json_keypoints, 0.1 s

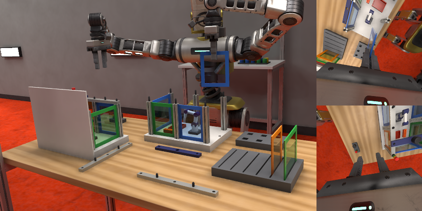R 380 -401 315, 0 0 -100, 100 -9 0, 39. L 327 137 343, 1 0 -100, -99 -15 -1, 2. Base. Camera 1549 579 477, -84 -49 -24, -49 87 -7
{"right": {"points": [379.6, -400.6, 434.9, 350.3, -398.0, 314.9, 409.0, -403.1, 314.9]}, "left": {"points": [326.4, 136.2, 462.6, 316.5, 135.0, 342.5, 338.4, 138.3, 342.7]}, "base": [0.0, 0.0, 0.000]}

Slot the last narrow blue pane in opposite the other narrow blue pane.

{"right": {"points": [379.4, -400.6, 435.3, 350.2, -397.9, 315.3, 409.0, -403.0, 315.4]}, "left": {"points": [295.6, 105.4, 467.0, 285.3, 105.6, 347.0, 305.7, 105.3, 347.0]}, "base": [0.1, 0.1, 0.000]}
